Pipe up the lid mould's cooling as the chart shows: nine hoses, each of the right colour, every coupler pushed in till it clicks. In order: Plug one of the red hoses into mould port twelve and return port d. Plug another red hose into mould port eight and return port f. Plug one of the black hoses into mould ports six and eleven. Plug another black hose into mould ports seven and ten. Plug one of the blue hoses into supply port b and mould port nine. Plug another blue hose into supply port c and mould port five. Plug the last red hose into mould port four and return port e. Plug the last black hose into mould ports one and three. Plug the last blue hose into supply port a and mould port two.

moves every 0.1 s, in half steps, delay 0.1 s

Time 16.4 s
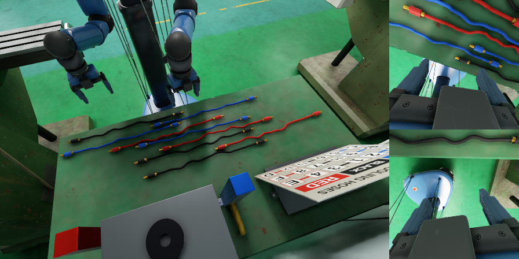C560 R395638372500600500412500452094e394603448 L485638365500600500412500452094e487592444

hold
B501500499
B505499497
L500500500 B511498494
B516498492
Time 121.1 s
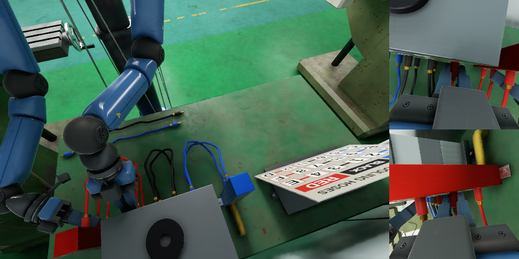C560 R425639254587544476452587485016e370593346 L453624263514586452404499471015e460587369

hold
L500498507
hold
L498498508
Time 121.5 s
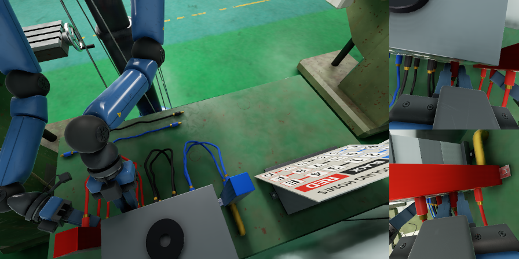C560 R426639254586543475452587485016e370593347 L453624263514586451404499471015e460587370

R497498509500500500514 L498498508502500499514
hold
hold
hold
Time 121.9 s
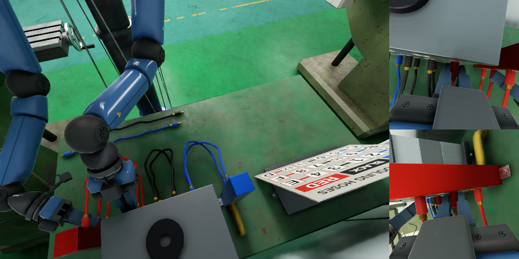C560 R425640255586543475452587485029e370594348 L453624263515586451404500471015e460587369

hold
hold
R498500501
R491496501 L498492504
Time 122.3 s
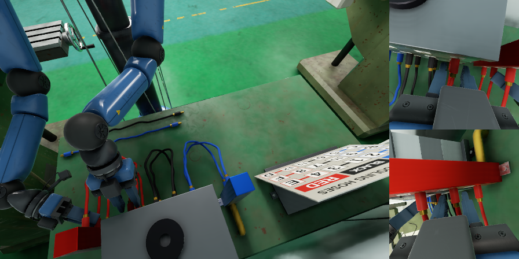C560 R425639256586543475452587485030e370594348 L453624264515586451404500471029e460587370

R480492506 L496482512
R468488517502504503500 L500472529498494501500
R459490528503510508500 L503468544498488501500
R457500539506518513500 L509476559498480501500
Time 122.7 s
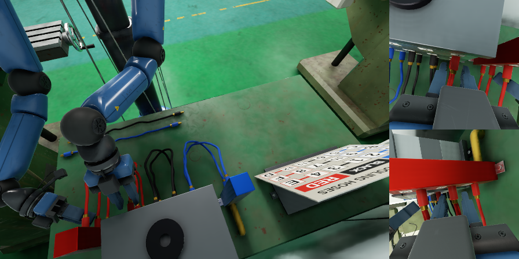C560 R419638258585545473450586487030e368597354 L453620268516586451405499468029e460590374

R461508546510524518500 L516490569498474501500
R462512548511526519500 L520502571498470501500
R465516548511528519500 L521512570498468501500
R463518549511530519500 L520518571498468501500
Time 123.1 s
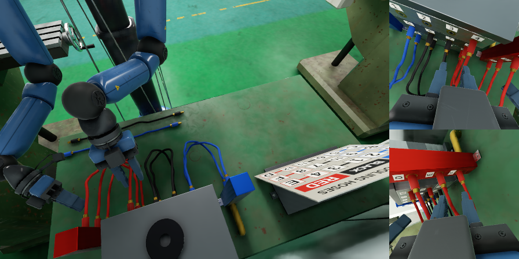C560 R410640268572558462438579504030e368602372 L456618283524585454413498450029e461596384

R463516549510530522506 L517522571498468501507
R463514552510528522500 L518524570498468501500
R463514552511528519500 L518526570498468501500
R463516552511528519500 L516528569498468501500
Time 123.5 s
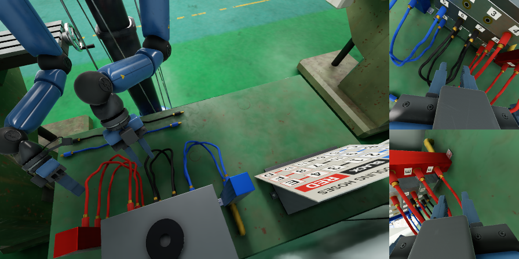C560 R402643279552572453430567525032e368604388 L460623299534585460428495431032e463600396

R461516553512528521500 L516530569498468501500
R461514553512530521500 L516532569498468501500
R461514553510530522500 L515534568498470501500
R462514555510528522500 L516534569498470501500
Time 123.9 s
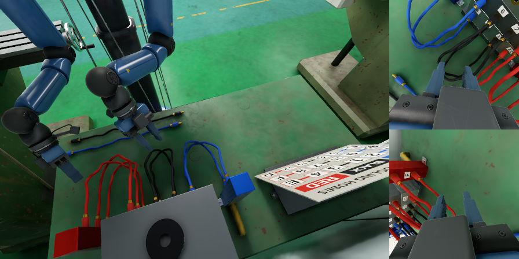C560 R393646291528582451428552546036e366603401 L464630314542585467447493415036e466603407

R462514555512528521500 L516534569497468502500
R461514556512528521500 L513534569498468501500
R461514556512530521500 L513534569498468501500
R461512556511530519500 L515534568498468501500
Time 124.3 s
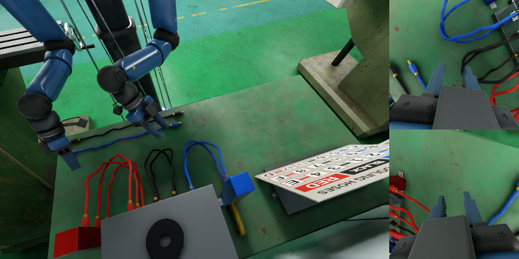C560 R384649304504589455434536565036e363602409 L467638330547585477469491405036e469604417

R462512558511528519500 L516534569498470501500
R463512556512528521500 L513532569498470501500
R462512558512530521500 L513532569498468501500
R462512558512530521500 L513532569499468503500
